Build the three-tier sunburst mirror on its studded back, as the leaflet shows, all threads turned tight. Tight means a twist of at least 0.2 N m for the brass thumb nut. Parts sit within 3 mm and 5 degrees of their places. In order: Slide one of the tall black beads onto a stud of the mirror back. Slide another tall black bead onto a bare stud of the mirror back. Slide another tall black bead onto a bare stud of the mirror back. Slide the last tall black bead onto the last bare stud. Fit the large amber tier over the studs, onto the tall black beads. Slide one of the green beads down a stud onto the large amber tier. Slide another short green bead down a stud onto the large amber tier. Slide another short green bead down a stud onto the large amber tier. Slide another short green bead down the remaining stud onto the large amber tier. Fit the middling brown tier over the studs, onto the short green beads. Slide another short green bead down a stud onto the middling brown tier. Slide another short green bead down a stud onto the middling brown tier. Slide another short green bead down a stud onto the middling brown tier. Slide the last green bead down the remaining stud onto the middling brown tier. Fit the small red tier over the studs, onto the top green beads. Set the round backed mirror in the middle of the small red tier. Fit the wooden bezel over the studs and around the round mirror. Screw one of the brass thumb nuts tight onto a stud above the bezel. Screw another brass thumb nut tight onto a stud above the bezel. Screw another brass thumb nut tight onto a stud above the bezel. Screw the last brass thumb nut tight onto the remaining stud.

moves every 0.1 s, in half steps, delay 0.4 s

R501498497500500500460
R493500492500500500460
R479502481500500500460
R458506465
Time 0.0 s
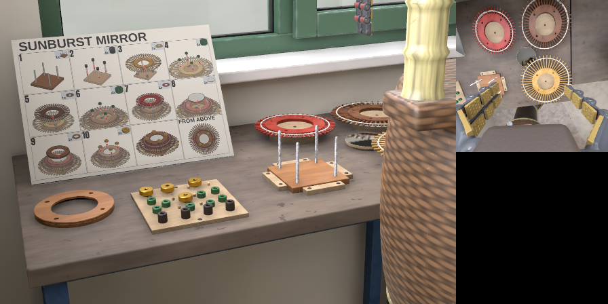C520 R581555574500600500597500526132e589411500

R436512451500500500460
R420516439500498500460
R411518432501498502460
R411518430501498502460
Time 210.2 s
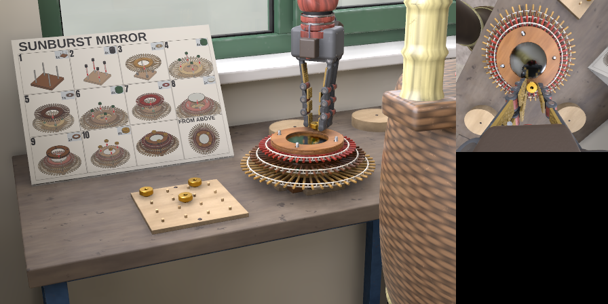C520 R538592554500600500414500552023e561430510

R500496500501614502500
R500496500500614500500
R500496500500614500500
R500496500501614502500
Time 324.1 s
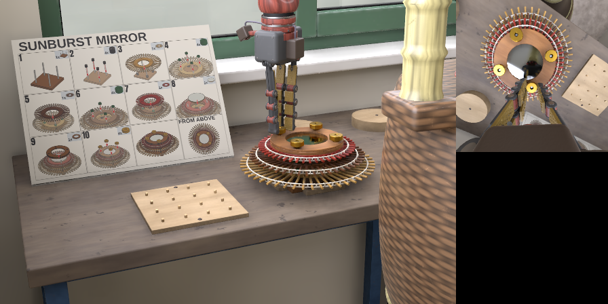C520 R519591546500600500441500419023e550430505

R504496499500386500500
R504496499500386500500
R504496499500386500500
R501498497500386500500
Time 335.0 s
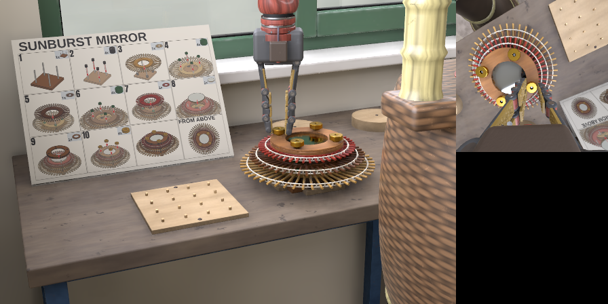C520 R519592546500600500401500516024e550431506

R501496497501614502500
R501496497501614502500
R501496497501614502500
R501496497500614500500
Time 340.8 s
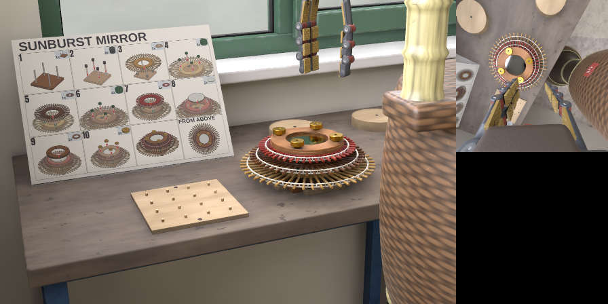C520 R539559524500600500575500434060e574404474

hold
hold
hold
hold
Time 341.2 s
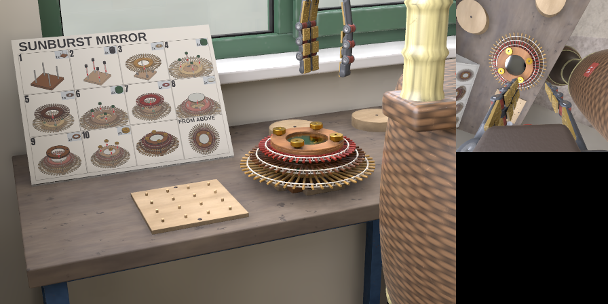C520 R539559524500600500575500434060e574404474

done
